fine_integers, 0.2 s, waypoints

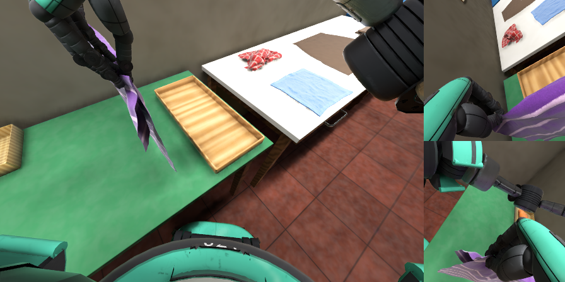R 321 163 361, -1 0 -100, -53 85 1, 0, tips 14 38 124, 21 50 125, 4 47 125, -12 47 122, -28 49 110. L 600 413 361, 14 2 -99, -80 59 -10, 0, tips 15 -43 123, 22 -51 126, 5 -48 125, -12 -47 122, -27 -49 110. Base. Head 5 47. Camera 136 7 475, 57 6 -82, 9 -100 -1
32140,16264,36141,8566,-30141,-85,0,1444,3850,12422,2138,4967,12547,392,4706,12550,-1217,4683,12190,-2793,4890,10962,59986,41261,36127,-13697,26739,-635,0,1492,-4348,12331,2245,-5131,12580,511,-4752,12546,-1226,-4674,12154,-2711,-4890,10965,0,0,0,865,8199

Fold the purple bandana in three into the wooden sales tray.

32190,16238,36108,8559,-30139,-102,0,2095,7970,10000,1811,2484,11245,555,3535,11860,-1216,4750,12186,-2766,4975,10960,60032,41225,36123,-13702,26730,-623,0,2076,-8120,9902,1829,-2762,11311,489,-3451,11770,-1225,-4754,12152,-2752,-4975,10962,3269,-3738,-128,895,8176
